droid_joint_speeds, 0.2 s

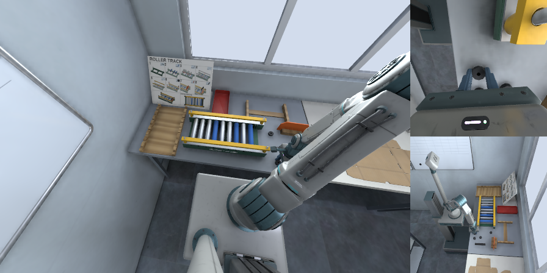R joints 45 34 7 139 -28 9 -107, 316 -202 15, 0 0 -100, 99 10 0, 29. Torso joints 555. Base. Camera -8 159 731, 52 7 -85, 14 -99 0

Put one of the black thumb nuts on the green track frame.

[0.27, -0.29, 0.31, 0.03, 0.09, 0.30, -0.10, 1.00, 0.000, 0.000, 0.000, 0.00]
